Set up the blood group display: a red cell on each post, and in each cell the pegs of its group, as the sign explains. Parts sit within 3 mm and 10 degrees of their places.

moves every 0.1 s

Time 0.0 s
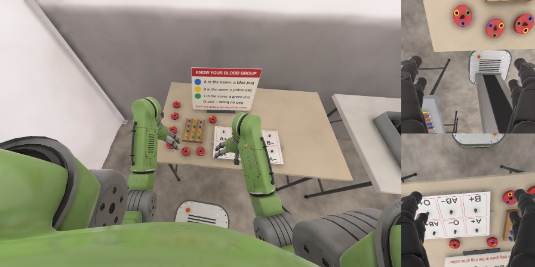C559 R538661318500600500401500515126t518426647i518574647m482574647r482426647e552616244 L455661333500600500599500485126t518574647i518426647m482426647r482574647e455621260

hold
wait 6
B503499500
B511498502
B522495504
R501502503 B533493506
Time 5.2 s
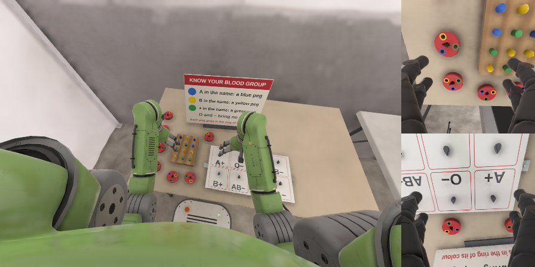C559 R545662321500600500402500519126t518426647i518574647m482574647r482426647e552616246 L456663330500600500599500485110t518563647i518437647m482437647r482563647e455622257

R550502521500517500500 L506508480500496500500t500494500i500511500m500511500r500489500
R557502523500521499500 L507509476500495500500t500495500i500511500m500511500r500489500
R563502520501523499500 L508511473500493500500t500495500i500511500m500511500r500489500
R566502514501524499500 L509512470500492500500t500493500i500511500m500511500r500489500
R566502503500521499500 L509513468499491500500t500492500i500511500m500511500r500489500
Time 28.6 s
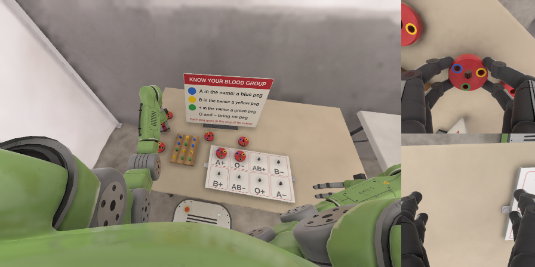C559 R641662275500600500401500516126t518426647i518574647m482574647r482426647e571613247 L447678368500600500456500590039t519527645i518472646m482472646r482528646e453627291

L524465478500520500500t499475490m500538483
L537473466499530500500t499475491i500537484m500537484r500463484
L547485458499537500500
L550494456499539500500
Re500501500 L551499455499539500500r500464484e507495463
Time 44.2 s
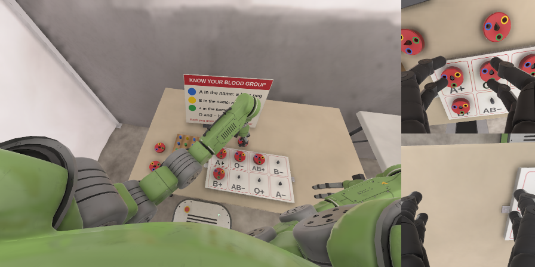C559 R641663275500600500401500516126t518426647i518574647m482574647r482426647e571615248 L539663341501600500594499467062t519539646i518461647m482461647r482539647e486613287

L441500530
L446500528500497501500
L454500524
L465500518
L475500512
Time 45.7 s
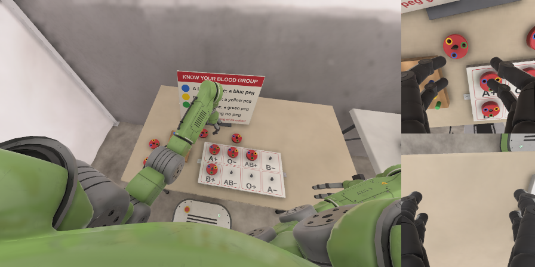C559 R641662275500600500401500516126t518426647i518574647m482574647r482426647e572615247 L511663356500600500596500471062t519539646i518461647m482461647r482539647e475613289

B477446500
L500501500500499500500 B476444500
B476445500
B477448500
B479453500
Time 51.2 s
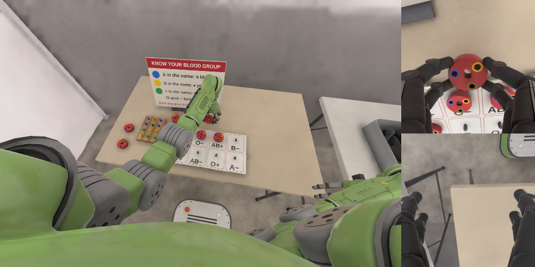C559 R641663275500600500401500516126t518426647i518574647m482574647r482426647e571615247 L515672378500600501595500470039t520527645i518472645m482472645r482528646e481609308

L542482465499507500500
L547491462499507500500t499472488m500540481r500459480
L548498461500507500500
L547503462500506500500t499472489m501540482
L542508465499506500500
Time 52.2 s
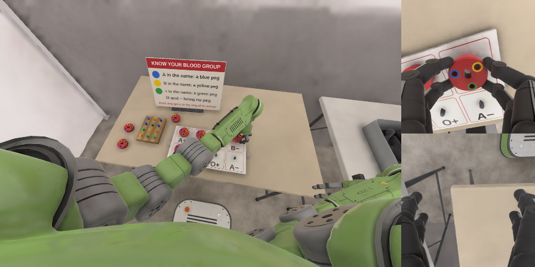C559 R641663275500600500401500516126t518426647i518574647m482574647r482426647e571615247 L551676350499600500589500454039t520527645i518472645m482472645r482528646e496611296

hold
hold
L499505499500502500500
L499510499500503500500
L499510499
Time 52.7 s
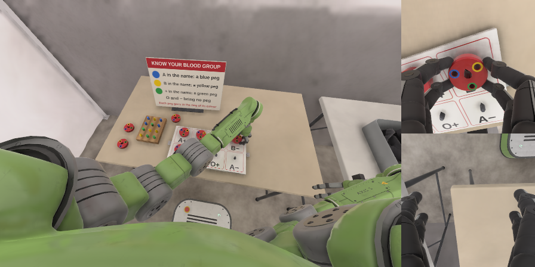C559 R641663275500600500401500516126t518426647i518574647m482574647r482426647e571615247 L551679349500600500588500452039t520527645i518472646m482472645r482528646e496612296

L499508500i501540482m501540482r501459481
L499507500i501540482m501540482r501459481
L499507499i501540482m501540482r501460481
L499505499t498473489i501540482m501540482r501460481
Li501540482m502540482r501460481
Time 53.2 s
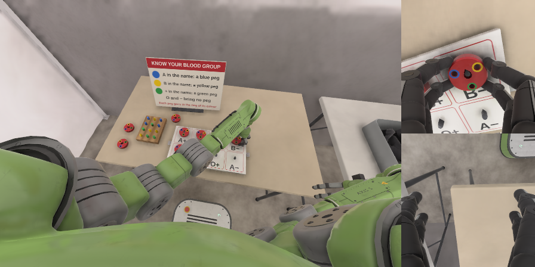C559 R641663275500600500401500516126t518426647i518574647m482574647r482426647e571615247 L551682349500600500588500452039t519527645i518472645m482472645r482528646e496613296

Li502540482m502540482r502460481
Lt499472489i502540482m502540482r502459481
Lt499479492i501532488m501532488r501468487
Lt500493498i500512497m500512497r500488497
Lt500501500i500500501m500500501r500501500
Lt500501500i500499500m500499500r500501500
Lt500501500i500499500m500499500r500501500
Lt500501500i500498500m500498500r500501500
Lt500505500i500495500m500495500r500506500
Lt499510500i500492500m500491500r500510500
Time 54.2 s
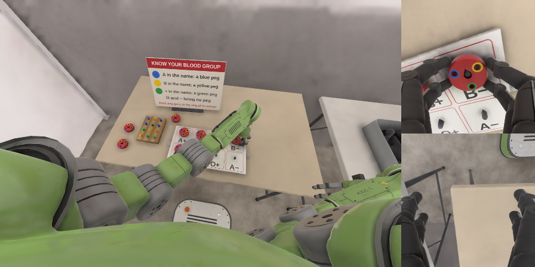C559 R641663275500600500401500516126t518426647i518574647m482574647r482426647e571615247 L551682349500600500588500452048t519531645i518468646m482468646r482532646e496613296

Lt499509501i500492500
Lt500505501i500492500m500496500r500504500
L499498500t500501501r500501501
L499490500i500496501
L498480500i500501500
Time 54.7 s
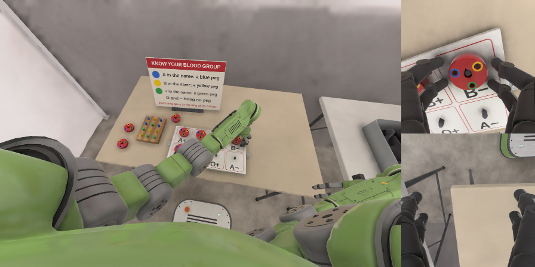C559 R641663275500600500401500516126t518426647i518574647m482574647r482426647e571615247 L551681349500600500588500452065t519539647i518458646m482461646r482539647e496612296

L489472504500493500500
L478469509500484500500i500503500m500500501
L467475514500472500500
L459486518500462500500
L456494519500456500500
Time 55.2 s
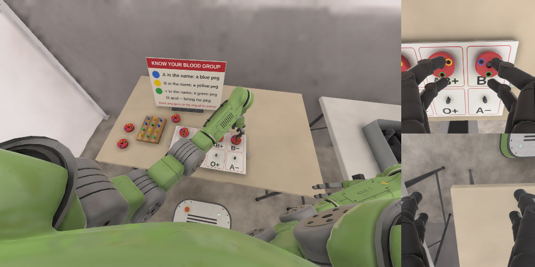C559 R641663275500600500401500516126t518426647i518574647m482574647r482426647e571615248 L538668355501600501599500488063t518539647i518460646m482461647r482539647e489612296

L456498519499455501500
L456499519499455501500
L456500519500455501500
L456500520500456501500
L456501519500456500500
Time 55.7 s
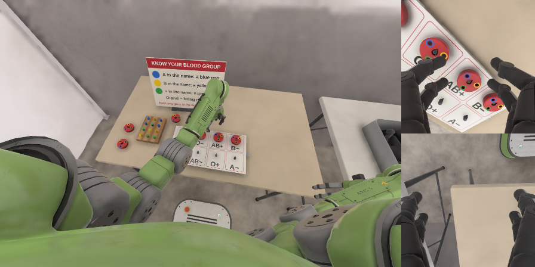C559 R641663275500600500401500516126t518426647i518574647m482574647r482426647e571615247 L515667366500600500576500565063t518539647i518461646m482461647r482539647e479616299

L456500519500456500500
L456501519500456501500
L456500520500455501500
L456500519500455501500
L456500519501456500500
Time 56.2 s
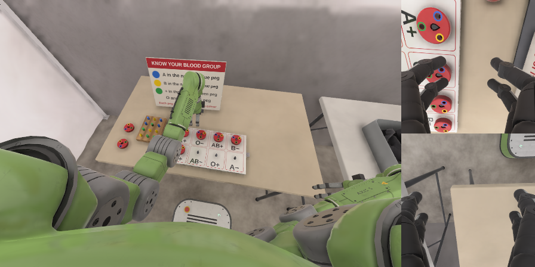C559 R641663275500600500401500516126t518426647i518574647m482574647r482426647e571615247 L494667375500600499511501599063t518539647i518461646m482461647r482539647e469617304

L456501519501456500500
L457502518500456501500
L458503518500457501500
L461508517500463500500
L465512515500471500500
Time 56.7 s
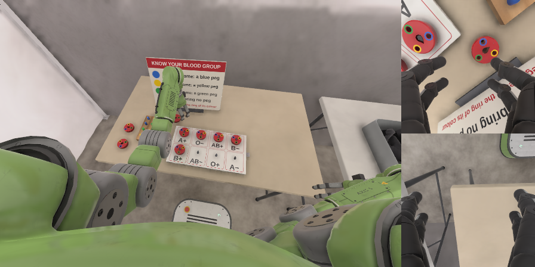C559 R641663275500600500401500516126t518426647i518574647m482574647r482426647e571615247 L469669386500600499432501573063t518539647i518461646m482461647r482539647e461617311

L476515510501482500500
L486516505501491501500
L494511502
hold
hold
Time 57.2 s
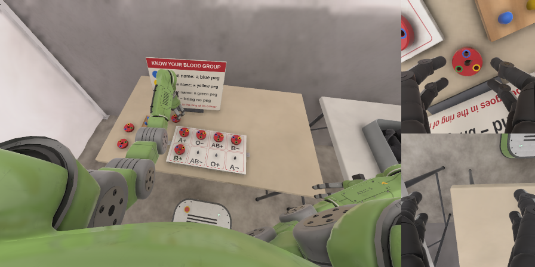C559 R641663275500600500401500516126t518426647i518574647m482574647r482426647e571615247 L462675389500600499420500560063t518539647i518461646m482461647r482539647e458617313

hold
L500508499
L500516499
L500520498
L500518499
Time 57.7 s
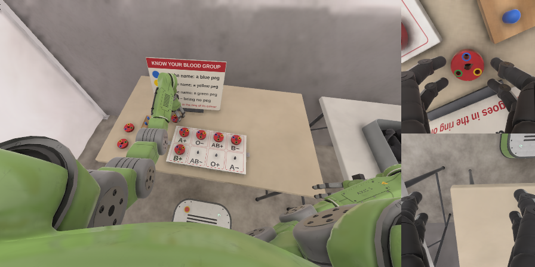C559 R641663275500600500401500516126t518426647i518574647m482574647r482426647e571615247 L462681389499600500420500560063t518539647i518461646m482461647r482539647e458618313

L500515499
L500511499
L500506499
hold
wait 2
Lt500494500i500506500m500506500r500494500
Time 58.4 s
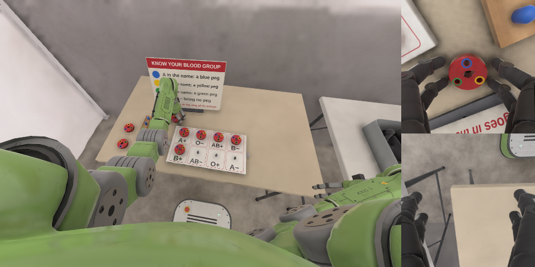C559 R641663275500600500401500516126t518426647i518574647m482574647r482426647e571615247 L462686389500600500420500560063t518539647i518461646m482461647r482539647e458619313

Lt500489500i500511500m500511500r500489500
Lt500488500i500512500m500512500r500488500
Lt500495499i500507499m500508498r500492498
Lt500484495i500524493m500525492r500476492
Lt500471488i500541482m500541481r500460482
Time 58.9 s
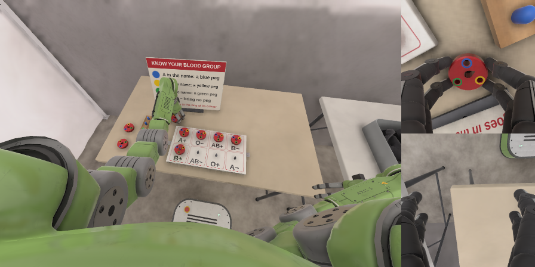C559 R641663275500600500401500516126t518426647i518574647m482574647r482426647e571615247 L462686389500600500420500560044t519530647i518470646m482470647r482530646e458619312

L500494499t500466485i500546477m500546476r500455477
L500484499t500468486i500543478m500544478r500456478
L503473495500505499500t499470488i500542480m500542480r500458480
L507465486500513499500t499472489i500540481m500540481r500460482
L514466473500524500500i500539482m500539482r500461482
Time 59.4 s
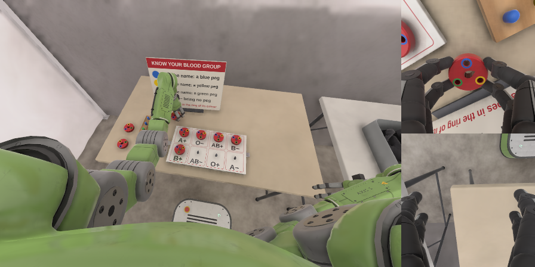C559 R641663275500600500401500516126t518426647i518574647m482574647r482426647e571615247 L464676387500600500425500566039t519528645i518472646m482473646r482527646e458619310

L523473459500536500500t499473490r500462483
L530484450499543500500i500538483m500538483
L532493446499545501500
L532498444499547500500t499474490r500463484
L532501444499547500500
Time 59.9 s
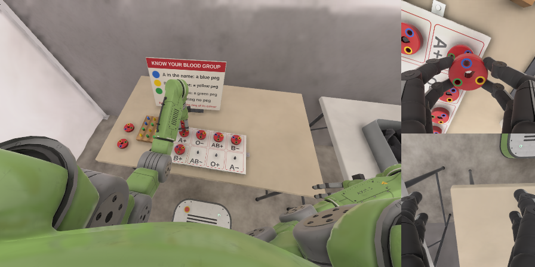C559 R641663275500600500401500516126t518426647i518574647m482574647r482426647e571615247 L478667362500600501491499600040t519528646i518472646m482472646r482527646e462624289

L532502444499546500500
L532504444499546500500
L529508448498542500500
L525514456498533500500
L518519468499523500500i501537483m501537483e494505478
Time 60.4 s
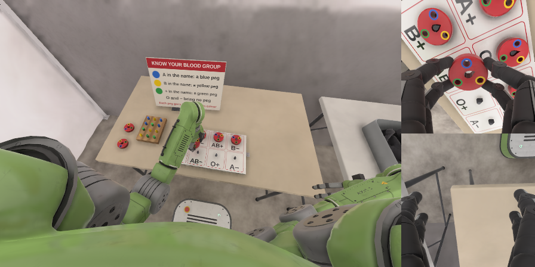C559 R641663275500600500401500516126t518426647i518574647m482574647r482426647e571615248 L493669337500600501558500582040t519528645i518472646m482472646r482528646e461626269

L511521481499513499500e495505486
L505517491499505499500
L501509497
hold
hold
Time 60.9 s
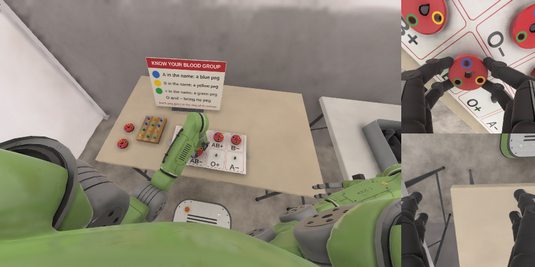C559 R641663275500600500401500516126t518426647i518574647m482574647r482426647e571615248 L498677330500600500570500571040t519528645i518472646m482472646r482527646e460628265

hold
L500505499500502500500
L500510499500503500500
L500510499
L499508500
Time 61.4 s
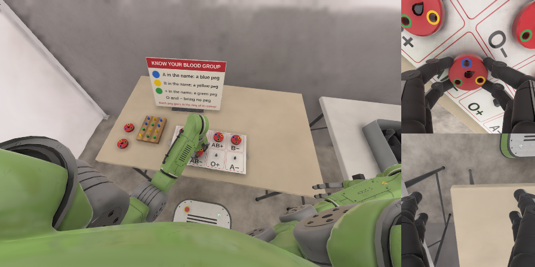C559 R641663275500600500401500516126t518426647i518574647m482574647r482426647e571615248 L498679330500600500572500569040t519528645i518472646m482472646r482527646e460629264

L499508499
L500508499
hold
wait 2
Lt499480494i501529489m501529490r501471490
Lt500493499i500511498m500510498r500490498
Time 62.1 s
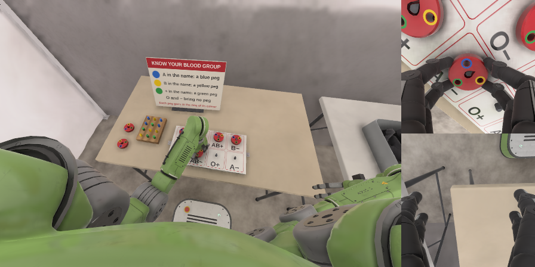C559 R641663275500600500401500516126t518426647i518574647m482574647r482426647e571615248 L498682330500600500572500569040t519528646i518472646m482472646r482528646e460630264

Lt500501500i500500501m500499500r500501500
Lt500501500i500499500
Lt500501500i500499500m500499500r500501500
L500502500t500502500i500498500m500499500r500501500
Lt500506500i500495500m500494500r500506500
Lt499510500i500491500m500490500r500510500
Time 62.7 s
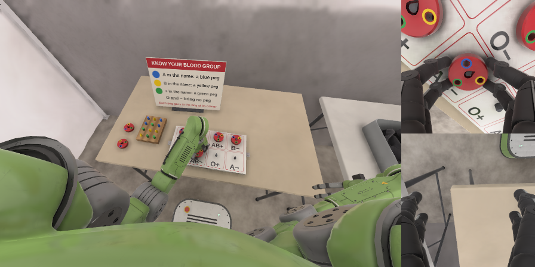C559 R641663275500600500401500516126t518426647i518574647m482574647r482426647e571615248 L498682330500600499572500569047t519531646i518468646m482469646r482531646e460630264

Lt499507500i500490500r500508500
Li500491500m500496500
L499498499i500494500
L499490499
L498481501i500502500
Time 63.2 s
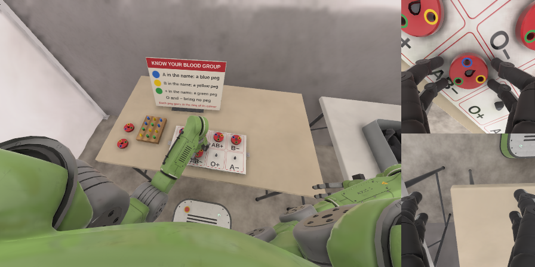C559 R641663275500600500401500516126t518426647i518574647m482574647r482426647e571615248 L498682330500600500572500569066t518539646i518457646m482461646r482539646e460629264

L489474506i500503500
L477472511500498500500i500504500
L462481520500496500500
L450494526500495500500
L444502529500494501500
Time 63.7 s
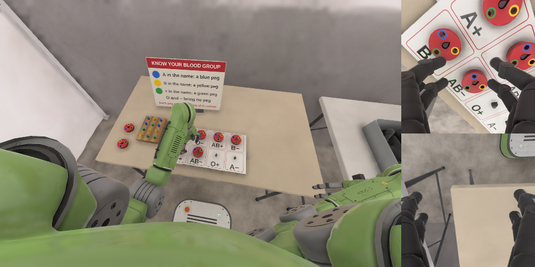C559 R641663275500600500401500516126t518426647i518574647m482574647r482426647e571615248 L483670338501600500569499572062t518539646i518461646m482461646r482539646e459625267

L442506529500493501500
L441507529500493501500
L442505527501494501500
L441503525501496501500
L440501524
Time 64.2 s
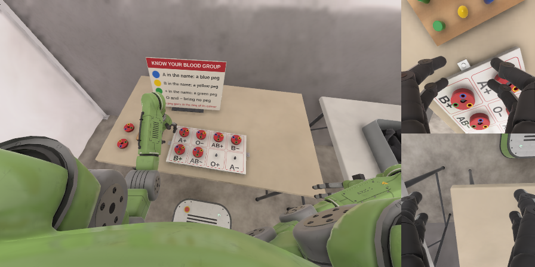C559 R641663275500600500401500516126t518426647i518574647m482574647r482426647e571615248 L452672352501600500561500580062t518539646i518461646m482461646r482539646e454624277

L439499523
L439498521
L438495520501501501500
L438494519
L438495519500502501500
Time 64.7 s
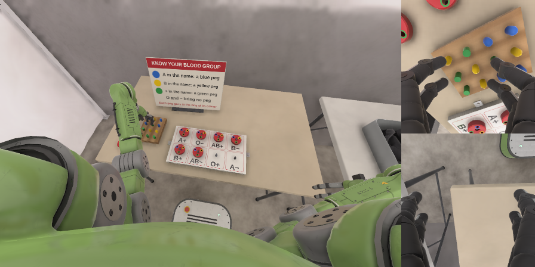C559 R641663275500600500401500516126t518426647i518574647m482574647r482426647e571615247 L419670363501600500561500579062t518539646i518461646m482461646r482539646e443618291

L440497518500502501500
L447501516
L457507512501501501500
L471513508
L484515505
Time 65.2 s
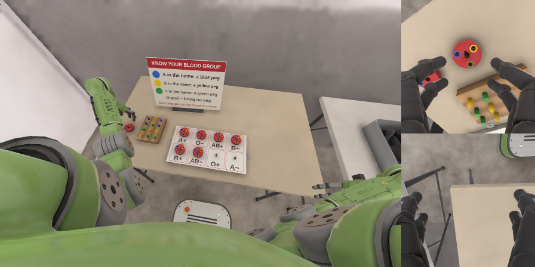C559 R641662275500600500401500516126t518426647i518574647m482574647r482426647e571615247 L394673370501600499563500578062t518539646i518461646m482461646r482539646e430612303

L494511502
hold
hold
hold
L501509500
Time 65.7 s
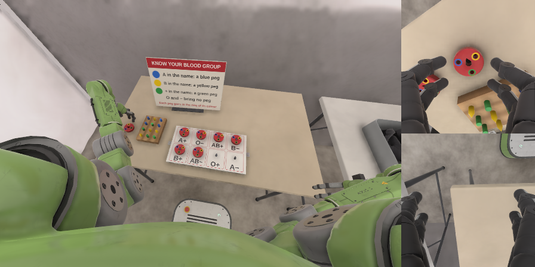C559 R641663275500600500401500516126t518426647i518574647m482574647r482426647e571615247 L393675371500600500563500578062t518539646i518461646m482461646r482539646e429612304

L501517500
L501519499
L500518499
L500515499
L500511499
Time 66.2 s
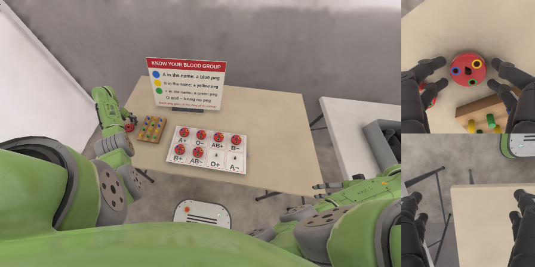C559 R641663275500600500401500516126t518426647i518574647m482574647r482426647e571615247 L393684371500600499563500578062t518539646i518461646m482461646r482539646e429615304

L500506499
hold
hold
Lt500498500i500503500m500503500r500497500
Lt500492500i500508500m500508500r500492500
Lt500488500i500512500m500512500r500488500
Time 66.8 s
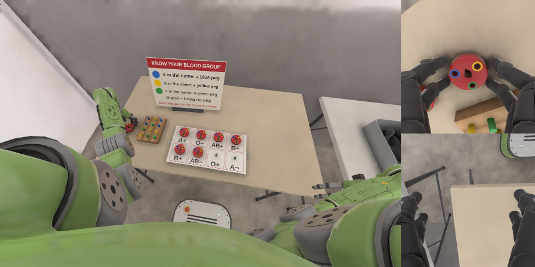C559 R641663275500600500401500516126t518426647i518574647m482574647r482426647e571615247 L393686371500600500563500578057t518537646i518464646m482464646r482537646e429615304

Lt500496500i500503500m500503500r500497500
Lt500491498i500515497m500515497r500486497
Lt500478493i500533488m500533488r500468488
Lt500466486i500547476m500548476r500452476
Lt500465484i500547474m500548474r500451474
